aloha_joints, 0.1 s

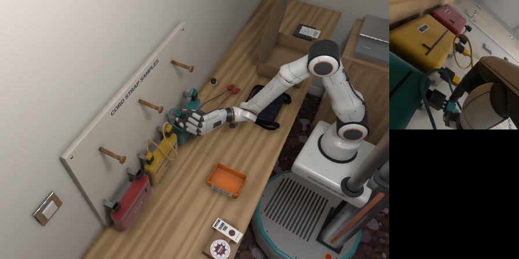R joints -20 28 126 -4 -81 -55, 684 314 232, 99 14 1, -14 99 2, 8, tips 21 47 176, 22 89 178, 10 64 90, -14 61 80, -31 59 73. Torso joints 542. Camera 114 1022 1368, 34 -48 -81, -82 -57 0
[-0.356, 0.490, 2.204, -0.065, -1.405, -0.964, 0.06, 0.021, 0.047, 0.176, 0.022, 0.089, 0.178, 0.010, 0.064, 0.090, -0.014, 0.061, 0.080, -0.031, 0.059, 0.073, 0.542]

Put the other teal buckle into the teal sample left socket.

[-0.351, 0.508, 2.205, -0.057, -1.416, -0.965, 0.00, 0.024, 0.072, 0.167, 0.027, 0.060, 0.168, 0.010, 0.064, 0.089, -0.015, 0.061, 0.080, -0.030, 0.059, 0.073, 0.541]
